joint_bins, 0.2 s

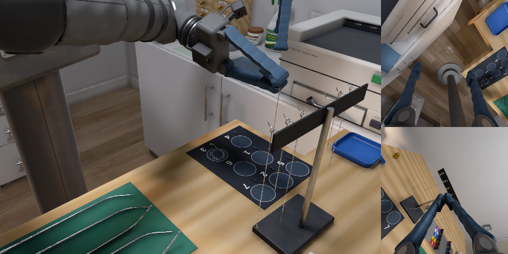R joints 97 -5 -105 101 73 -135 89, 592 113 240, 97 -11 -21, 16 -33 93, 0. L joints 89 78 -73 106 143 -133 103, 444 466 189, 0 0 -100, 44 -90 0, 124. Camera 786 -373 477, -51 67 -54, 80 60 -1

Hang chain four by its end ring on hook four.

134 137 113 129 96 153 96 1 128 128 128 128 128 128 128 255
